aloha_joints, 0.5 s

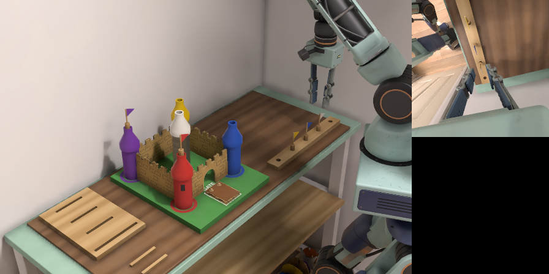R joints 11 43 -62 118 50 51 13, 244 -362 143, 0 1 -100, 91 -42 -1, 32. Torso joints 360. Base. Camera 96 1203 986, 26 -80 -54, -95 -30 -2
[0.188, 0.751, -1.077, 2.060, 0.879, 0.894, 0.226, 0.23, 0.360, 0.000, 0.000, 0.000]

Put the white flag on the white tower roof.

[0.254, 0.793, -1.011, 2.059, 0.938, 0.840, 0.170, 0.23, 0.360, 0.000, 0.000, 0.000]
